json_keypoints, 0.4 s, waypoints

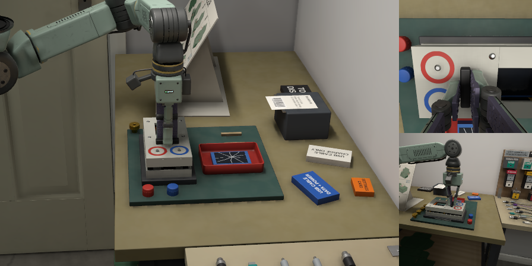R 498 -384 96, 0 0 -100, 40 92 0, 11. Camera -84 -1502 767, 45 76 -47, 87 -50 2
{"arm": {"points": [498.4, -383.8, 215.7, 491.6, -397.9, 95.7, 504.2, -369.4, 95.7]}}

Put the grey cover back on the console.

{"arm": {"points": [498.4, -384.1, 207.1, 493.9, -392.9, 87.1, 501.9, -374.4, 87.1]}}
